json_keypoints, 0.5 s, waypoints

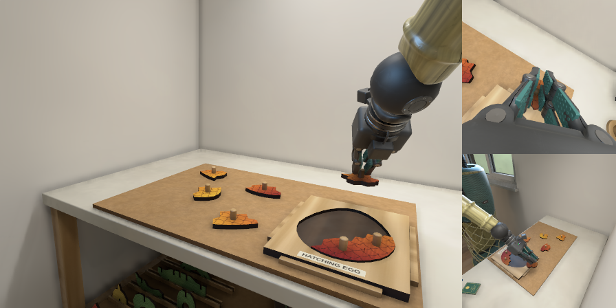R 935 -251 111, 72 20 -67, 27 -96 -1, 11. Camera 287 -280 256, 86 45 -23, 47 -88 3
{"arm": {"points": [849.5, -275.5, 191.8, 931.3, -236.7, 111.5, 939.4, -266.1, 111.4]}}

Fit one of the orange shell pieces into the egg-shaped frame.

{"arm": {"points": [798.6, -225.0, 199.1, 886.9, -241.1, 118.9, 881.0, -260.2, 118.7]}}
